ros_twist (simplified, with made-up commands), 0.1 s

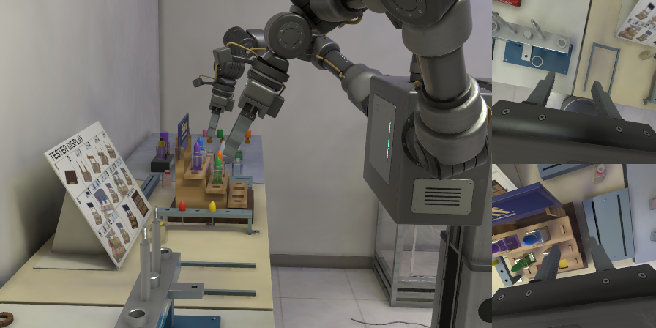R 553 -470 217, 25 0 -97, -2 -100 0, 48. L 457 290 332, 42 0 -91, 0 -100 0, 62. Base. Camera 416 1228 529, 2 -97 -24, -100 -2 2

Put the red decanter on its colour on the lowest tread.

right_twist: {linear: {x: 0.165, y: -0.168, z: -0.129}, angular: {x: 0.02, y: -0.15, z: -0.15}}
right_gripper: {position: 0.048}
left_twist: {linear: {x: 0.000, y: 0.000, z: 0.000}, angular: {x: 0.00, y: 0.00, z: 0.00}}
left_gripper: {position: 0.062}
cmd_vel: {linear: {x: 0.000, y: 0.000}, angular: {z: 0.00}}
